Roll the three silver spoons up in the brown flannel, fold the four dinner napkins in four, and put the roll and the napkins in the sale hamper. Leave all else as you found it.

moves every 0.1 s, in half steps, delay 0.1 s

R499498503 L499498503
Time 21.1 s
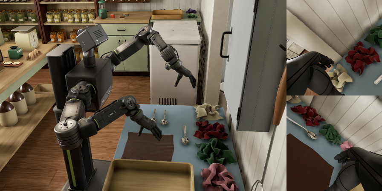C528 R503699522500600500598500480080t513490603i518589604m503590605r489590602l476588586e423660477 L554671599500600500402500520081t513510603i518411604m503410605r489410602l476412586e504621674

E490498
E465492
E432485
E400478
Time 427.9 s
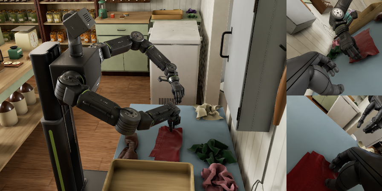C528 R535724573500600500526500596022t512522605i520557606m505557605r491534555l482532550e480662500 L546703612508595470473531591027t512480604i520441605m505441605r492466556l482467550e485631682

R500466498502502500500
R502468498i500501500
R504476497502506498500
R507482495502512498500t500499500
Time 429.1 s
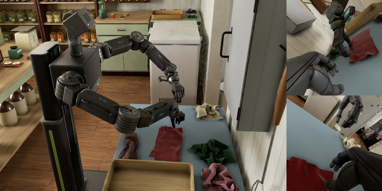C528 R541717572505600504556494583028t512519605i520560606m505560605r491534555l482532550e479657495 L546703612508595470473531591027t512480604i520441605m505441605r492466556l482467550e485631682

R522494495509546495500
R521494493507544495500i500501500
R517496494507538495500
R513498494505530495500
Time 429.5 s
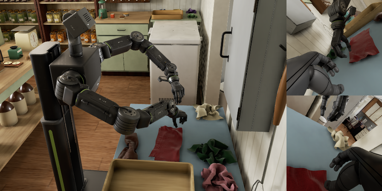C528 R545716571509599507574489566029t512519604i520560606m505561605r491534555l482532550e479658495 L546703612508595470473531591027t512480604i520441605m505441605r492466556l482467550e485631682

R508498497503520496500
hold
hold
hold
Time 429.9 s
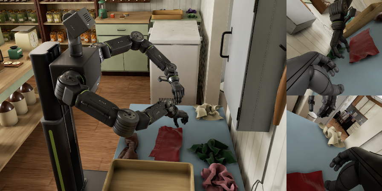C528 R547716571512599508582486555029t512519604i520561606m505561605r491534555l482532550e478661495 L546703612508595470473531591027t512480604i520441605m505441605r492466556l482467550e485631682

hold
hold
R499504504497496504500i500499500m500499500
R499510510495490509500t500501500
R502516516492486513500
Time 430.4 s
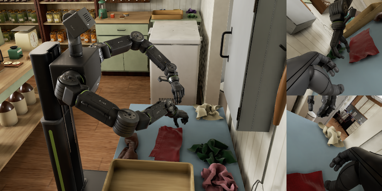C528 R547716571511599507582487555029t512519604i520560606m505560605r491534555l482532550e478661495 L546703612508595470473531591027t512480604i520441605m505441605r492466556l482467550e485631682

R504522518490484515500i500499500
R504524518488484516500i500499500m500499500
R502524514490486513500
R501522510493490511500e515494534
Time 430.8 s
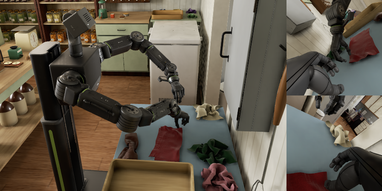C528 R547720574503600502578496562027t512520604i520559606m505559605r491534555l482532550e481659501 L546703612508595470473531591027t512480604i520441605m505441605r492466556l482467550e485631682

R499520504495494507500
R498520500
R498520500
R498520500498500502500
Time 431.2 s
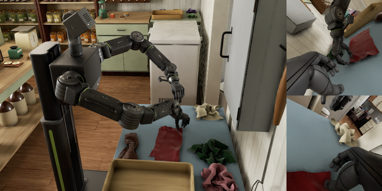C528 R548723575499600499576501565027t512520604i520559606m505559605r491534555l482532550e483659505 L546703612508595470473531591027t512480604i520441605m505441605r492466556l482467550e485631682

R498518498
R498514498
R498510498
hold
